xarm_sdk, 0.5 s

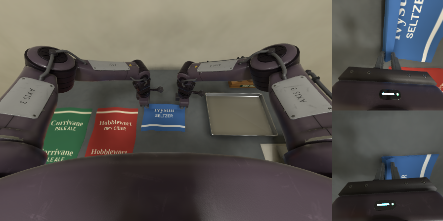R 522 -95 31, 0 0 -100, -100 2 0, 17. L 528 115 32, 0 -1 -100, -100 2 0, 18. Base. Head 0 62. Camera 122 0 729, 47 0 -89, 0 -100 0
right.set_servo_cartesian([522.4, -94.7, 30.6, 179.8, -0.1, -91.1])
right.set_gripper_position(132)
left.set_servo_cartesian([527.9, 114.6, 32.2, 179.9, -0.4, -91.1])
left.set_gripper_position(143)
base.move(0.0, 0.0, 0.0)
head.move(0.1, 62.0)

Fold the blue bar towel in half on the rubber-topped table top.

right.set_servo_cartesian([525.9, -94.6, 67.4, 179.7, -0.1, -91.1])
right.set_gripper_position(285)
left.set_servo_cartesian([531.3, 114.4, 68.0, 179.8, 0.0, -91.1])
left.set_gripper_position(316)
base.move(0.1, 0.0, 0.0)
head.move(0.3, 62.0)
